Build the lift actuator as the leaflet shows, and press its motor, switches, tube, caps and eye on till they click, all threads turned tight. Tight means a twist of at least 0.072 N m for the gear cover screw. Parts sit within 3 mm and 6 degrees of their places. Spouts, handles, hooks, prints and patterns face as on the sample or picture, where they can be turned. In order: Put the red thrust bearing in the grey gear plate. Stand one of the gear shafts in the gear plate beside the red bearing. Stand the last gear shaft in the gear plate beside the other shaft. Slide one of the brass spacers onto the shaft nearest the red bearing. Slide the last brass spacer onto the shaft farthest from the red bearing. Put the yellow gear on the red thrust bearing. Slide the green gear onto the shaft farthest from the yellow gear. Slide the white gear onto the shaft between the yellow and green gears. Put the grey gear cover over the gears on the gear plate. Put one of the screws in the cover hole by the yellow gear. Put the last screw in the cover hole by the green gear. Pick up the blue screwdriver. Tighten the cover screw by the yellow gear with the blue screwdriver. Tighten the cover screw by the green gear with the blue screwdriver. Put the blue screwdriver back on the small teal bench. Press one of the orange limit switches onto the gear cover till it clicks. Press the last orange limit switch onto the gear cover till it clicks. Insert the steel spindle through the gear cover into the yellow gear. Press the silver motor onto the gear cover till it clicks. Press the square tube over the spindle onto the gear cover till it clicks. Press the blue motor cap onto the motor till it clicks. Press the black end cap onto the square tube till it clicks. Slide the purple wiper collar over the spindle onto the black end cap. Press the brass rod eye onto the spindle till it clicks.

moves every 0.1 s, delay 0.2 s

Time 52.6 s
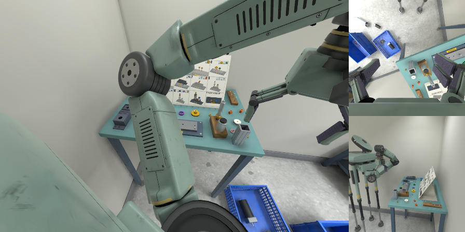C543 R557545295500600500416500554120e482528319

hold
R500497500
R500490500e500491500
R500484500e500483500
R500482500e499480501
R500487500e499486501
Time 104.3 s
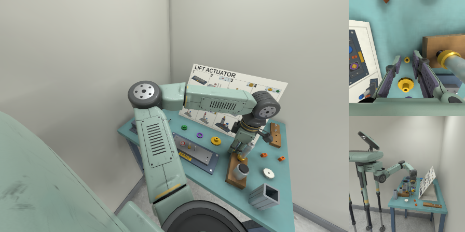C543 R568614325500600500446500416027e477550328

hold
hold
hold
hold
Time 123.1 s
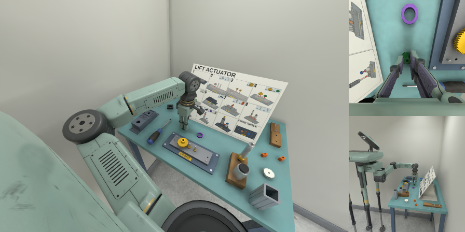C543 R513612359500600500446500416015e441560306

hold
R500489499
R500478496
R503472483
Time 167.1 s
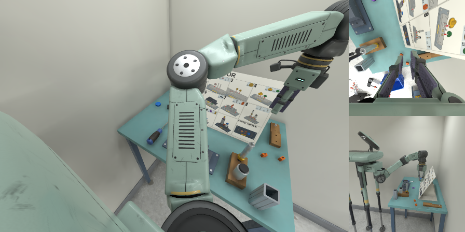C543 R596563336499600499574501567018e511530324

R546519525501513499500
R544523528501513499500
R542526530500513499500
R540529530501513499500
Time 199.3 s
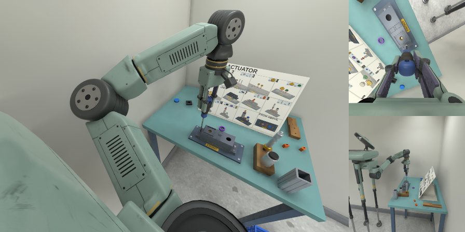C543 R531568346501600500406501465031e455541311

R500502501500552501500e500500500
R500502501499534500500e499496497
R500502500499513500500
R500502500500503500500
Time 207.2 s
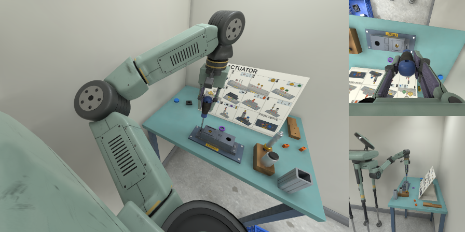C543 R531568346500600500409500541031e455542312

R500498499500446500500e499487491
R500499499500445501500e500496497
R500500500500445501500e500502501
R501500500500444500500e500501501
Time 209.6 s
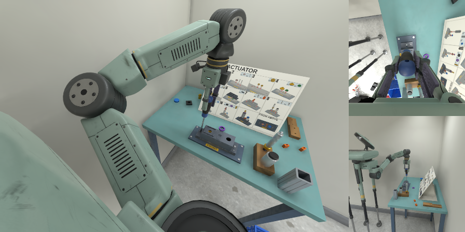C543 R532567346500600500555500584031e456536309

R500502500500498500500
hold
hold
R500502499499505500500
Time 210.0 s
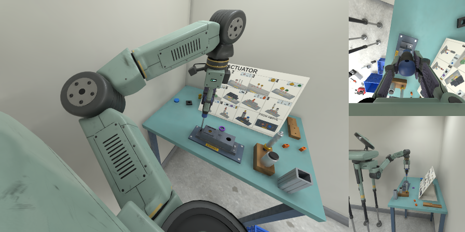C543 R532567346500600500527500596031e455535308

R500504499499513500500
R500504499499530500500
R500503499499546500500e501515510
R500503500498554500500e501513508
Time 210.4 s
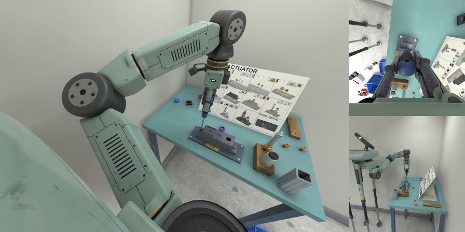C543 R532568346500600500532500595031e455536309

R500503499499556500500e500504502
R500503499499555500500e500504502
R500503499499557500500e500503502
R500503499498557500500e500501501
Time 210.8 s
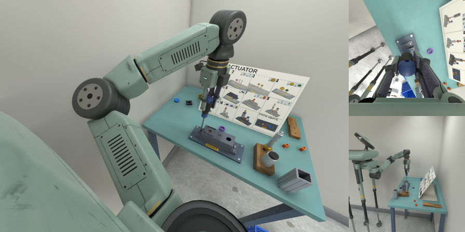C543 R532568346500600501587500549031e456540311

R500503499498557500500e500500500
R500503499498556500500e499500499
R500503499499556500500e499500499
R499503499499556500500e499505502
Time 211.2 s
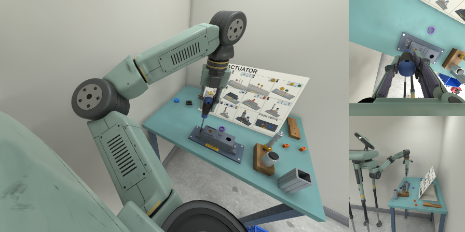C543 R532568346500600501598500481031e455540311

R499503500498556500500e499503501
R499503500498557500500e500503502
R499503500498556500500e500502501
R500503500498557500500e499499498
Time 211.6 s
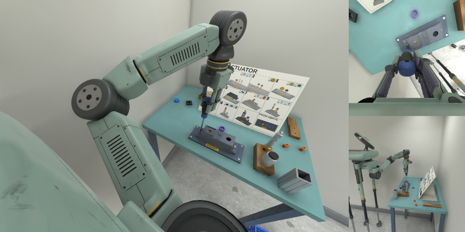C543 R532568346500600501546501411031e455541311

R500503500498557500500e500500500
R500503500498556500500e500502501
R499503500498557500500e500502501
R499503500498557500500e500505503
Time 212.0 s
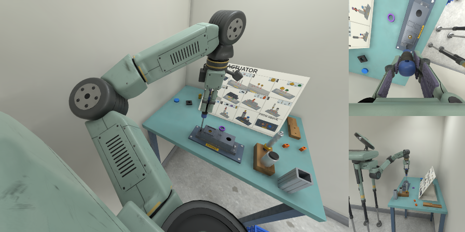C543 R531568346500600501469501405031e455540311

R500503500498556500500e500502502
R500503500498557500500e500498499
R500503500499556500500e501501501
R500503500499556500500e501501501
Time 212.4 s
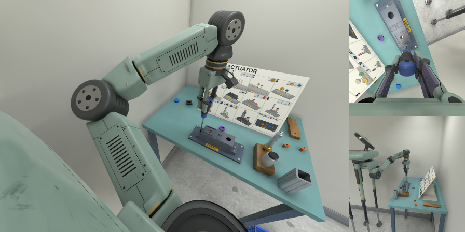C543 R531568346500600501410501457031e455541311

R500503501499552501500e502505504
R500503500499533500500
R500503500499513500500
hold
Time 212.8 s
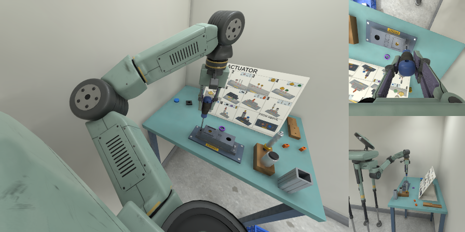C543 R531568346500600501406500533031e455541311

hold
R500500500499495500500
R500497500499486500500
R500496500499469500500
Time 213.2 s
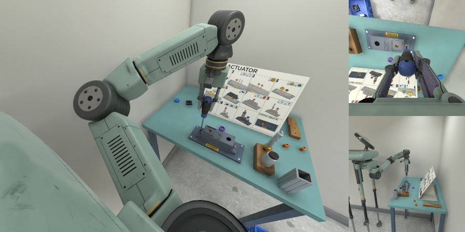C543 R531568346500600501410500543031e455542312

R500497499499455501500
R500499499500447501500e499487492
R500499499500445500500e499497498
R500500500500445500500e499502501
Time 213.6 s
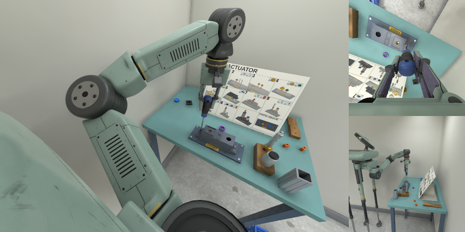C543 R531567346500600499400500504031e455537309

R500500500500444500500e500501500
R501500499500446500500e500500500
R501500499500445500500e500500500
R500500500500445500500e500499500
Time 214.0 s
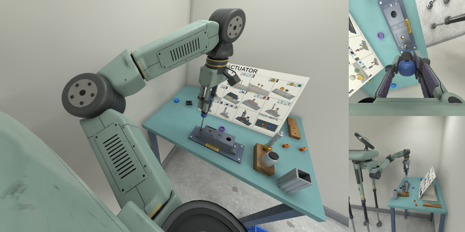C543 R531567346500600499427499432031e455536308

R500500500500444501500e501501501
R501499500500444501500e501499500
R501500500500445500500e501500500
R501500500500445500500e500498499
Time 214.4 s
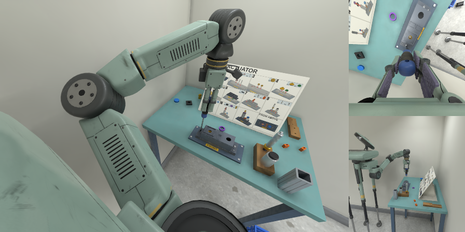C543 R531567346500600499498499400031e455536308

R500500500500443500500e500500500
R500499500500445501500e501501502
R500500501500445501500e501501502
R501500501500445500500e501500501
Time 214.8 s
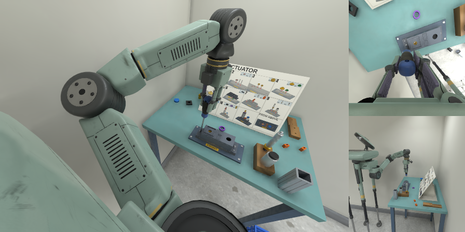C543 R532567346500600499570499429031e455536308

R501500501500445500500e500501501
R500500500500445500500e500500500
R500500501500444501500e500501500
R499500501500445501500e500499499
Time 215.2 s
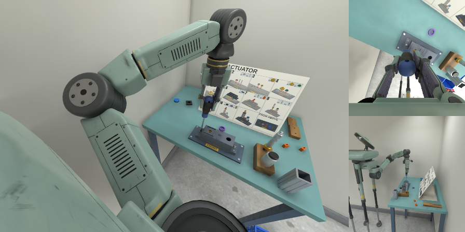C543 R532567346500600499600500499031e455536309

R500499501500445501500e500500500
R499499500500445500500e499499499
R500500500500449500500e499499499
R500502500500467500500
